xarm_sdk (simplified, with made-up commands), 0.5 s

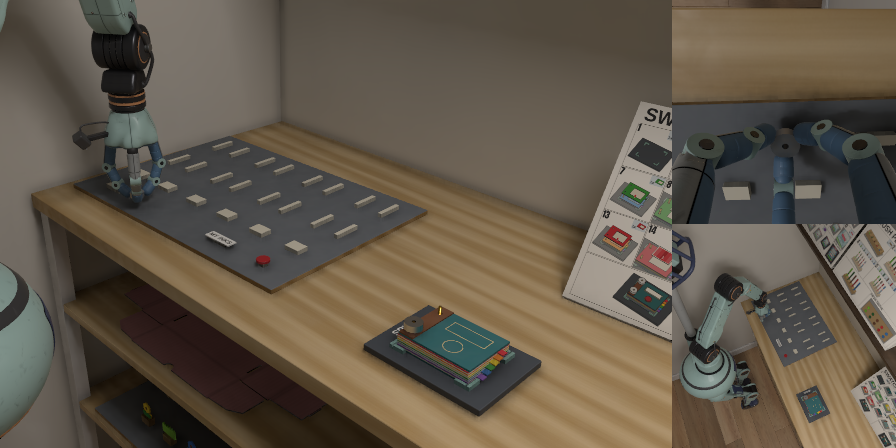R 353 208 40, 0 0 -100, 49 87 0, 20, tips 0 -16 146, 15 9 146, -17 9 146. Base. Camera -264 -878 580, 64 62 -44, 70 -71 2
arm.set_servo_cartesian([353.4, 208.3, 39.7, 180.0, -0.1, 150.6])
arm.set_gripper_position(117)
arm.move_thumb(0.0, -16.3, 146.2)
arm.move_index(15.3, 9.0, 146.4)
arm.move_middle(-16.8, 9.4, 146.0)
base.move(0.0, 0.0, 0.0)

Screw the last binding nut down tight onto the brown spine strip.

arm.set_servo_cartesian([366.4, 120.4, 74.6, 180.3, -0.1, 159.3])
arm.set_gripper_position(30)
arm.move_thumb(0.0, -10.2, 143.1)
arm.move_index(6.5, 3.6, 142.0)
arm.move_middle(-9.4, 5.2, 142.7)
